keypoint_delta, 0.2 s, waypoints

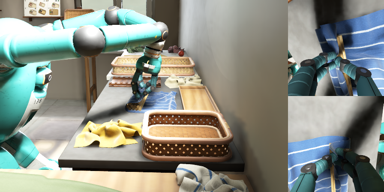R -12 330 1180, -26 97 1, -96 -26 10, 0, tips 0 -6 146, 12 7 148, -12 1 146. L 3 339 1356, -25 97 1, 89 24 -40, 0, tips 0 5 146, 12 -7 147, -12 -5 147. Base. Camera 391, 0 27 96, 100 0 0

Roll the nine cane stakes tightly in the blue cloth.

R507510500496498500496498500t500520489i500483492m500488493 L507509500494499502493497499t500482490i500514494m500513494 B500500500
